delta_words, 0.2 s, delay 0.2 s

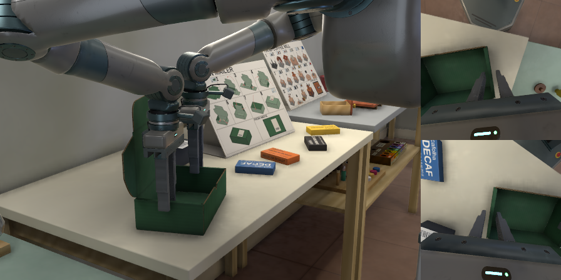R -43 423 1249, 0 100 1, -23 1 -97, 30. L -100 426 1017, 0 100 -2, -24 -2 -97, 30. Base. Camera 1278, 0 27 96, 100 2 0

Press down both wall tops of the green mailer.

R right 4 down 1 away 14 tipnear 1 L left 3 up 1 near 14 tipaway 1 B500500500
